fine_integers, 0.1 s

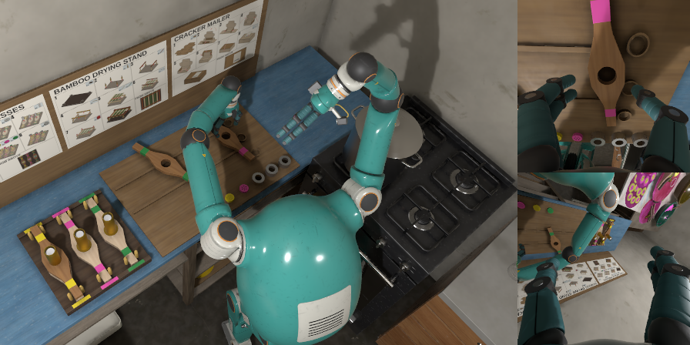R 182 36 636, 0 67 -75, -64 58 51, 126, tips 0 -75 146, 12 74 147, -12 74 147. L 615 8 90, -2 1 -100, 28 -96 -1, 80, tips 0 49 146, 12 -48 147, -12 -48 147. Base. Camera -459 524 1600, 46 -31 -83, -37 -92 13
18170,3607,63586,-9247,25657,9758,12610,0,-7491,14558,1152,7368,14672,-1151,7368,14672,61459,785,9032,-30999,-4452,243,8007,0,4941,14556,1152,-4773,14666,-1151,-4777,14663,0,0,0

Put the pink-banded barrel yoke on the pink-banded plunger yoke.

18156,3695,63583,-9251,25655,9766,12610,0,-7487,14560,1152,7360,14675,-1151,7360,14675,61785,326,8432,-31037,-4442,122,8069,0,4978,14550,1152,-4807,14665,-1152,-4810,14662,0,2,-2
